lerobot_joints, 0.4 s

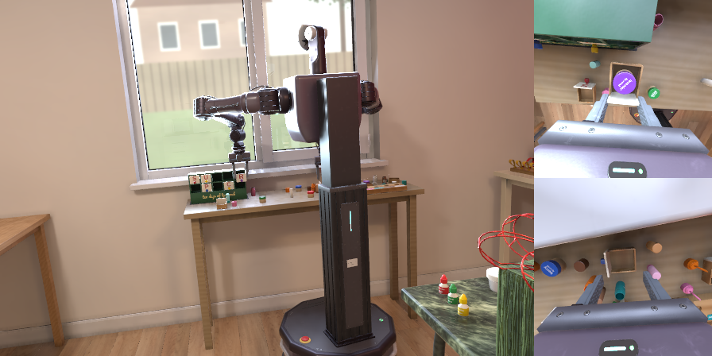R joints 80 42 -104 88 -69 -7 151, 493 -218 74, 0 0 -100, -26 -97 0, 71. L joints 89 56 -103 102 -76 -3 124, 461 277 148, 0 0 -100, -19 -98 1, 51. Torso joints 769. Base. Camera -1496 730 481, 94 -28 -17, -30 -95 -7
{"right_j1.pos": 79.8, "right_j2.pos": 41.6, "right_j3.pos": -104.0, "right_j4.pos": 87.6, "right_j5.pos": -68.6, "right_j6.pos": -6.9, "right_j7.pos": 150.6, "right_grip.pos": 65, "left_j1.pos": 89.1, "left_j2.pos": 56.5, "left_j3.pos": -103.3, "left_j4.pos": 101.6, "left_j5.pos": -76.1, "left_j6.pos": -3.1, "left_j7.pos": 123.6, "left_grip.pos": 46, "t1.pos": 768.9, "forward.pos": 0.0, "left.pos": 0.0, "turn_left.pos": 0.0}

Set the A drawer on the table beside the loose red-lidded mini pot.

{"right_j1.pos": 79.8, "right_j2.pos": 41.7, "right_j3.pos": -104.0, "right_j4.pos": 87.7, "right_j5.pos": -68.6, "right_j6.pos": -7.0, "right_j7.pos": 150.7, "right_grip.pos": 65, "left_j1.pos": 89.1, "left_j2.pos": 54.4, "left_j3.pos": -103.0, "left_j4.pos": 97.8, "left_j5.pos": -76.4, "left_j6.pos": -2.8, "left_j7.pos": 123.4, "left_grip.pos": 39, "t1.pos": 768.9, "forward.pos": 0.0, "left.pos": 0.1, "turn_left.pos": 0.0}
